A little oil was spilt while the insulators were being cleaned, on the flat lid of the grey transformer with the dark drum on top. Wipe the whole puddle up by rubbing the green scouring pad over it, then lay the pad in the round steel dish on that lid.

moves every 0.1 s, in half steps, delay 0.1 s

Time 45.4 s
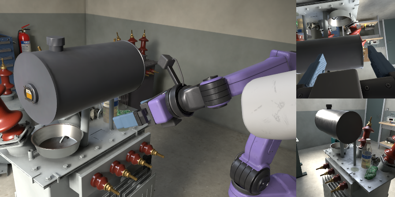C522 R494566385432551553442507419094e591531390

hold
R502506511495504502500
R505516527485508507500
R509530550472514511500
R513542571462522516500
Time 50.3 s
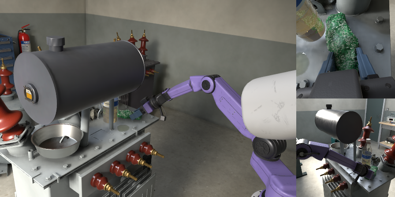C522 R493641535430567525533500594043e567571473

R498504499500500500490
hold
hold
hold
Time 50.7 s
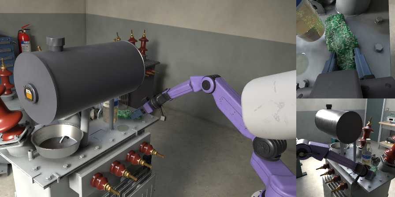C522 R493641536429566525533500594038e568571473

hold
hold
hold
R498504499499500497495
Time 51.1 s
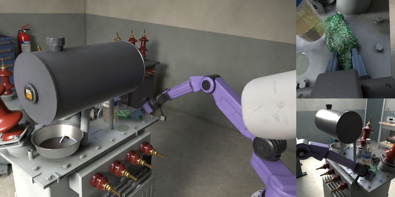C522 R493641535429566525533500594029e568571473

hold
R498504499500500500500
hold
hold
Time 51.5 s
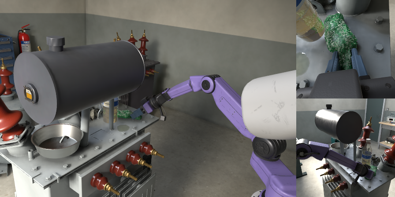C522 R493641535430567525534500594027e567571473

R515488493499500497500
R531470486498500493500
R545452482496498488500
R551446476493496485500
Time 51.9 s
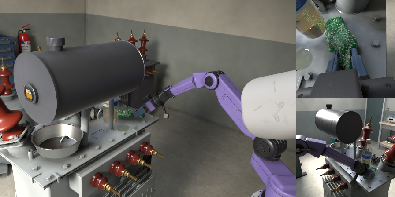C522 R497637533432569524533500594027e569566472

R550448467491496478500
R544454461490494469500
R527464448490492464500
R507474439490492464500
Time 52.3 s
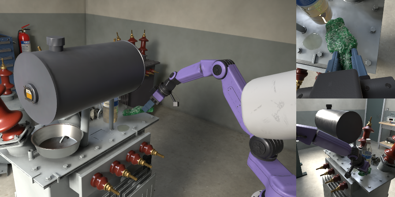C522 R508626526446582517529500596027e573554465

R486482429490492469500
R474486426491492471500
R475490440493494478500
R481494459497496486500
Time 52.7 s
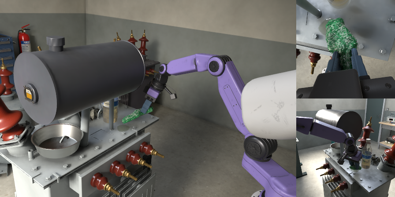C522 R505622510466594509524500597027e566548457

R489498479
R495500492498498499500
R500500500
hold
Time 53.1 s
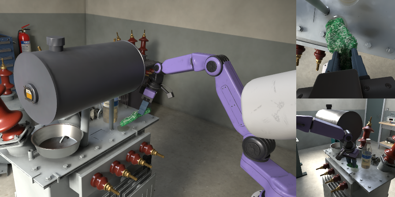C522 R503622506470595507522500598027e563548454

hold
R503516499498500489500
R503532499496500477500
R501534498495500473500
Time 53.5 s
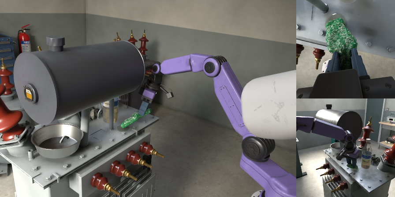C522 R503624506476597505522500598027e562549455

R501530496496498477500
R497518486497494486500
R491502478499490496500
R493492472500490500500
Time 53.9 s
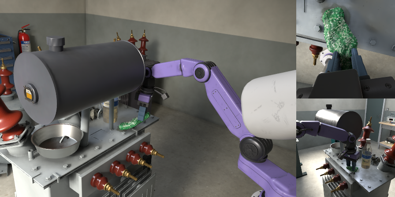C522 R503629504489599502519500598027e555555457

R503488475500492500500
R518488496500502500500
R531490520498514499500
R527490531498518493500
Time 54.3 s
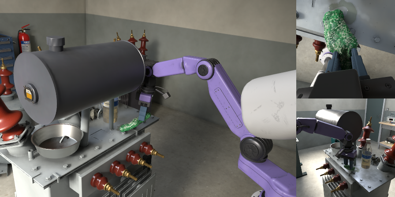C522 R505626502489599502518500598027e556552454

R514492533500516489500
R498506529501510496500
R488518526501504504500
R474518512502496507500
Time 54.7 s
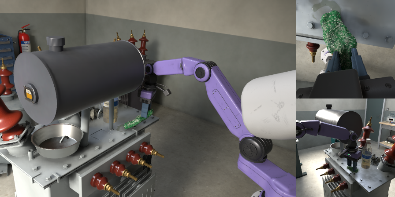C522 R507627508493600503527499596027e556555458

R466516494501490504500
R463510478501484503500
R469502469499482502500
R479492465490484498500
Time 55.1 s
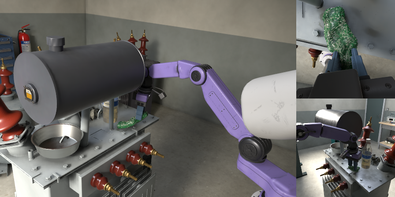C522 R500629506489599502519500598027e552558458

R491486467482488496500
R497480478476494489500
R501478485475498482500
R509484493480498484500
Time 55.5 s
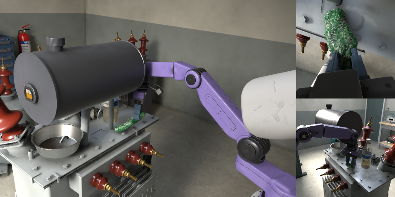C522 R498626500496599487512513598027e548562459

R519492501490500492500
R526500505502504501500
R533504508512508509500e551440489
R535504509517510511500e561438484
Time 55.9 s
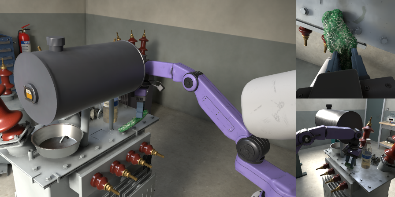C522 R502625500499599483514517598027e547566461

R531500509522512504500e543446475
R520494509527512495500
R507490515518512485500
R501486522506512479500
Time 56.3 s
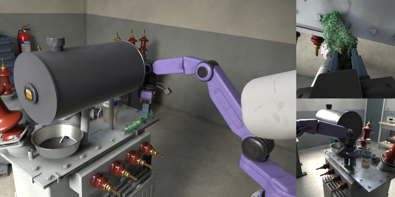C522 R508624503498600501522500597027e557554456

R499490527499508485500
R497498533499506496500
R500512534502504507500
R500524530503500516500
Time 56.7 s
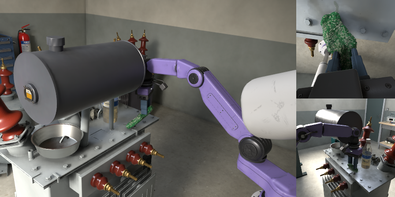C522 R507623509506600501528497596027e551561459

R492528523503500522500
R478530509503498522500
R462520488501492515500
R452508469500484506500
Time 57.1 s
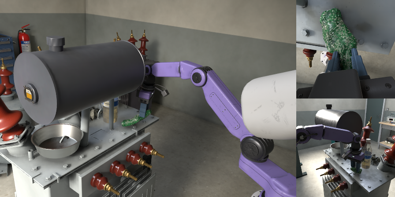C522 R504629513491600503527500596027e554561462

R460502458500480500500
R480498456500482500500
R495496456500488500500
R504494455500492500500
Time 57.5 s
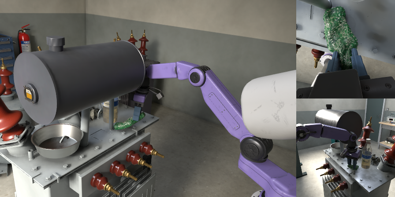C522 R497629504489599501514500599027e551560458

R520488469
R533482485
R524482486501500509500
R505486481502500518500
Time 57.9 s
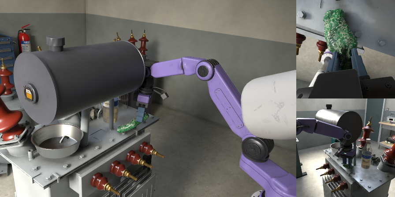C522 R502626497488599502512500599027e556552453

R494486475502498524500
R494486475503498527500
R496486475502500524500
R497488478501500520500
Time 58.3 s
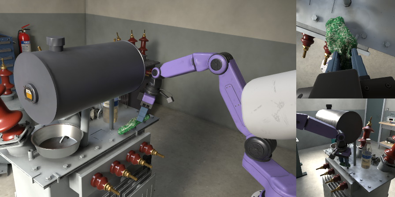C522 R501623492470595503511500599027e564545449

R498492487502500513500
hold
hold
hold
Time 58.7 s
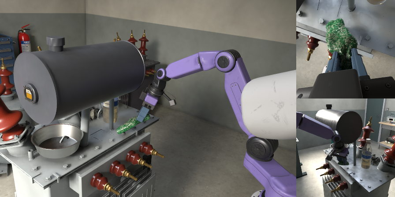C522 R501622490462593504511500599027e569542446

hold
hold
R490496481502504507500
R478492462505506515500
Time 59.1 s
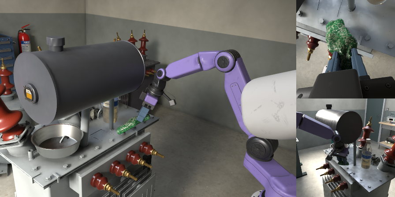C522 R501622489462592505512500599027e569542446

R466486443507508522500
R457482427507510528500
R451480418505512532500
R453480419505512532500
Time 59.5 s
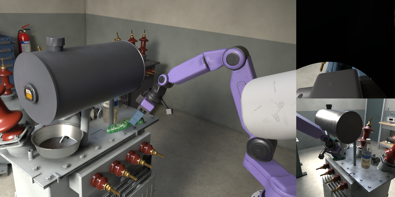C522 R493618475446583512519498598027e571537438

R460482428507510528500
R463486438504508523500
R464486442503508522500
R453488432504508523500
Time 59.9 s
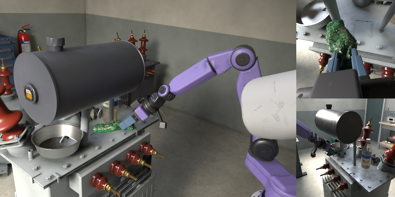C522 R484615459432570520527499596027e574535430

R439492422506510524500
R422498435508516520500
R411502457506520517500
R411506476507520515500
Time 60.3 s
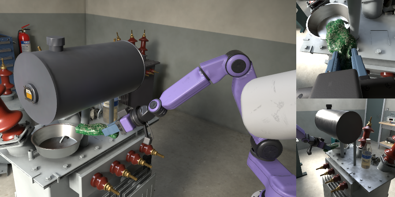C522 R469614445424557531537499593027e567538423

R412508489507520515500
R415508494507520515500
R418506498509518516500
R423504506510516514500
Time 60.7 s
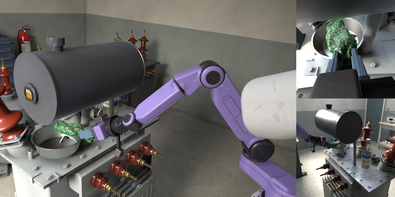C522 R450616442424546546551500586027e548546417

R431504515507514511500
R447512517499510502500
R463524514493506491500
R479532511486502480500
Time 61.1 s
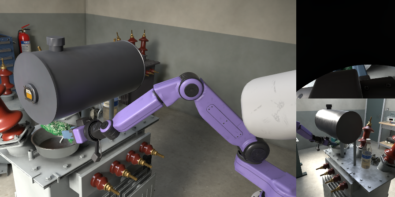C522 R436618445427542554560500580027e534555414

R489534507481500476500
R493528502482500479500
R495524502487500483500
R497516501493500489500
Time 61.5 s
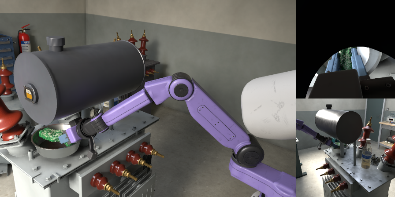C522 R433625446436560548560500580027e528555414

hold
R500500500
hold
R500500500500500500533
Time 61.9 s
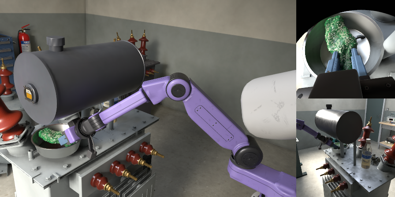C522 R433627447438563547560500580027e526556414

hold
hold
hold
hold
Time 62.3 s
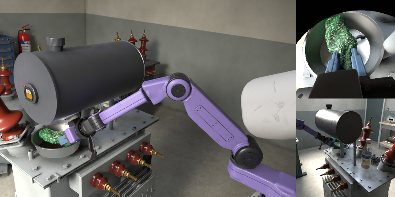C522 R433627447438563547560500580041e526556414

hold
R500498500499500502500
R505486498505500508500
R511472493512500513505
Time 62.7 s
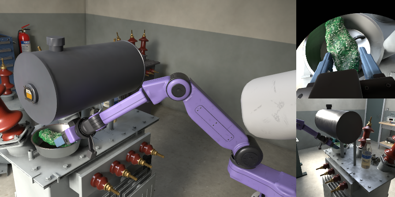C522 R433626447437562547560500580060e526556414

R524464486510500514500
R540460478507500511513e548474496
R556464469502500501500
R568470459495500492511
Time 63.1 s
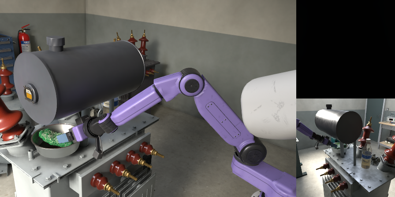C522 R440618443432553551560500580078e534551413

R572476456490500488500
R568480459490500486505
R551484470491500488500
R535490479495500492500
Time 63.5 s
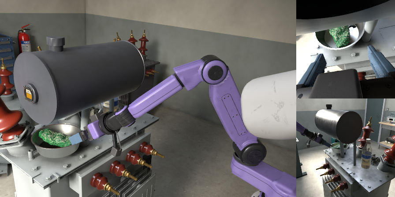C522 R455612434437561547560500580094e546540410

R517496489
R505498498
R500500500498500499500
hold
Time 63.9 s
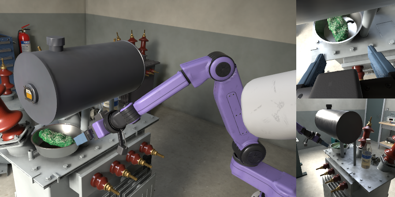C522 R459611432438564546560500580094e550538409

hold
hold
hold
hold
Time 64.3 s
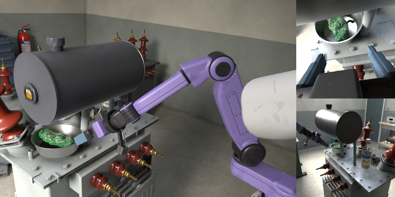C522 R459611432438564546560500580094e550538409

hold
hold
hold
hold
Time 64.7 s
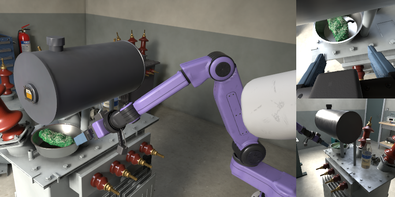C522 R459611432438564546560500580094e550538409

hold
hold
hold
hold
